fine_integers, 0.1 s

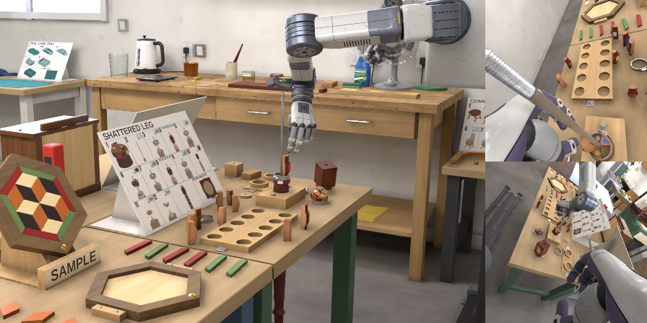R 399 -331 369, 0 0 -100, 32 95 0, 16, tips 17 25 106, 17 69 108, 7 43 74, -10 40 66, -22 39 60. L 492 160 159, 18 4 -98, 55 -83 7, 18, tips 15 -30 124, 24 -63 126, 7 -63 125, -10 -40 66, -22 -39 60. Base. Camera -304 1989 587, 45 -86 -23, -88 -47 0
39938,-33128,36923,5024,31006,-2,1643,1748,2471,10649,1704,6881,10793,659,4346,7441,-986,4007,6584,-2154,3885,5955,49188,15995,15938,29744,9050,2912,1822,1477,-3018,12427,2376,-6347,12572,662,-6331,12505,-991,-3981,6625,-2161,-3860,5990,0,0,0

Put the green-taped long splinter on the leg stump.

39956,-33130,36916,5024,31008,-6,1652,1727,2439,10644,1702,6878,10797,661,4347,7451,-990,4000,6586,-2104,3919,5965,49091,15940,16074,29755,9053,2888,1791,1472,-3030,12426,2372,-6341,12573,664,-6323,12507,-995,-3974,6628,-2139,-3859,5989,-1,-1,0
